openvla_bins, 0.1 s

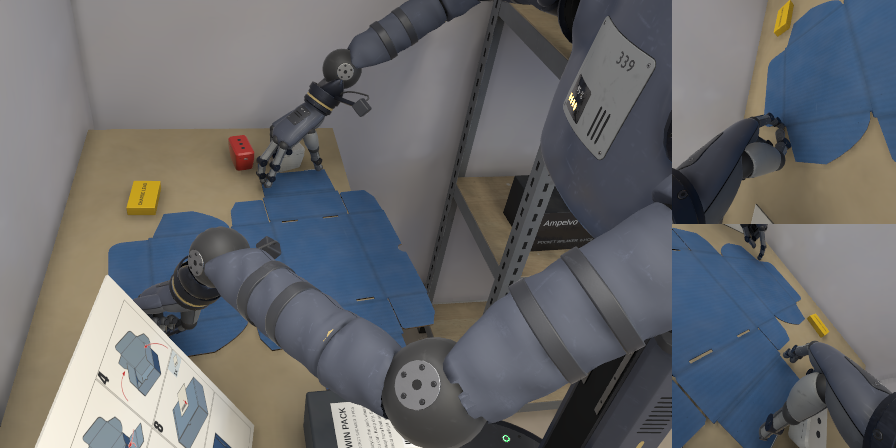R -85 -101 1219, -9 78 63, -84 28 -46, 96, tips 15 -12 123, 24 105 124, 6 106 125, -10 40 67, -22 39 59. L -230 175 874, -13 91 40, 75 35 -55, 0, tips 33 -78 94, 30 -111 118, 5 -40 64, -10 -37 59, -22 -38 54. Base. Camera 723, 8 -78 -63

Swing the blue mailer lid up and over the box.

128 129 128 128 128 128 255 128 128 128 128 128 128 128 128 128 128 128 128 128 128 128 128 128 128 128 128 128 0 128 128 128 128 129 129 128 128 128 128 128 128 128 128 128 128 128 128
